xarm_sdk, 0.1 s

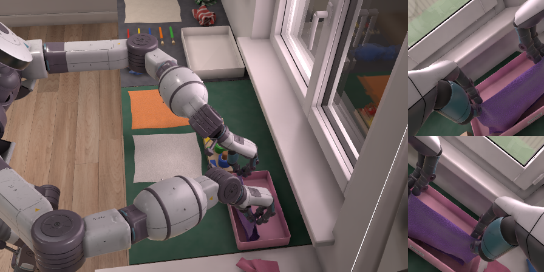R 931 -308 105, 6 1 -100, 98 21 6, 0, tips 21 50 152, 30 69 154, 6 69 154. L 913 -123 112, 7 0 -100, -100 -1 -7, 0, tips 21 -51 152, 30 -69 154, 6 -68 153. Base. Camera 675 -1175 1287, 7 72 -69, 100 -6 4
right.set_servo_cartesian([931.4, -308.5, 104.9, 176.4, 0.1, 102.2])
right.set_gripper_position(0)
right.move_thumb(21.1, 49.7, 151.9)
right.move_index(29.6, 69.3, 153.9)
right.move_middle(5.5, 69.0, 154.0)
left.set_servo_cartesian([913.0, -122.6, 111.7, -175.9, 0.0, -89.7])
left.set_gripper_position(0)
left.move_thumb(21.1, -50.9, 151.9)
left.move_index(30.4, -69.1, 154.4)
left.move_middle(5.7, -68.3, 153.3)
base.move(0.0, 0.0, 0.0)

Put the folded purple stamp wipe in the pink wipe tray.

right.set_servo_cartesian([940.4, -307.3, 100.9, 176.4, 0.1, 102.2])
right.move_thumb(21.4, 51.3, 151.5)
right.move_index(29.5, 67.2, 153.2)
right.move_middle(5.5, 68.5, 153.8)
left.set_servo_cartesian([921.9, -121.5, 106.7, -175.9, 0.0, -89.7])
left.set_gripper_position(1)
left.move_thumb(22.5, -59.9, 148.9)
left.move_index(29.8, -61.5, 151.5)
left.move_middle(5.8, -66.7, 152.7)
